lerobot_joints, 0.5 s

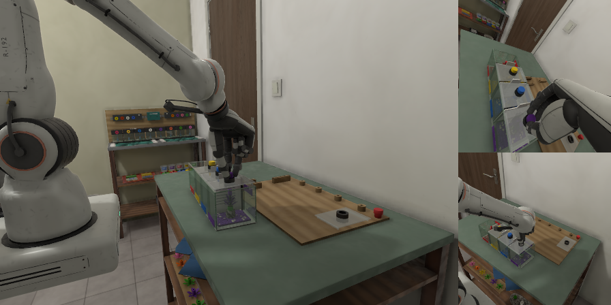R joints 9 -7 136 45 41 -105, 495 52 156, 5 1 -100, 74 67 5, 11, tips 21 50 176, 35 84 178, 8 82 177, -14 61 79, -31 60 72. Torso joints 515. Base. Camera 229 -618 353, 37 91 -19, 92 -38 -4
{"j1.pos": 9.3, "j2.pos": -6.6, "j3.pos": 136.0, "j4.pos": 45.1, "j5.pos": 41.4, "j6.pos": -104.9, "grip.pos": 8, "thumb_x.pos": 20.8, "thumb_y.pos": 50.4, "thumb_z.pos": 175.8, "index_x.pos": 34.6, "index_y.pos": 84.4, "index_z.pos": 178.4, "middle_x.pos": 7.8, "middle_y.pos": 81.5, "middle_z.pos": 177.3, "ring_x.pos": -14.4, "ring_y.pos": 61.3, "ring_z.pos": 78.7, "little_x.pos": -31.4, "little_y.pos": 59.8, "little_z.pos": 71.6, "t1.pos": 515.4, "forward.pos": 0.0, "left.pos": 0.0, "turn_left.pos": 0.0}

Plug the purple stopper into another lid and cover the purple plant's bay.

{"j1.pos": 9.0, "j2.pos": -3.5, "j3.pos": 133.1, "j4.pos": 40.4, "j5.pos": 43.4, "j6.pos": -100.3, "grip.pos": 0, "thumb_x.pos": 22.7, "thumb_y.pos": 69.4, "thumb_z.pos": 168.8, "index_x.pos": 31.6, "index_y.pos": 71.4, "index_z.pos": 173.4, "middle_x.pos": 7.7, "middle_y.pos": 70.5, "middle_z.pos": 171.3, "ring_x.pos": -14.8, "ring_y.pos": 61.3, "ring_z.pos": 78.5, "little_x.pos": -31.2, "little_y.pos": 59.6, "little_z.pos": 71.5, "t1.pos": 515.4, "forward.pos": 0.0, "left.pos": 0.0, "turn_left.pos": 0.0}
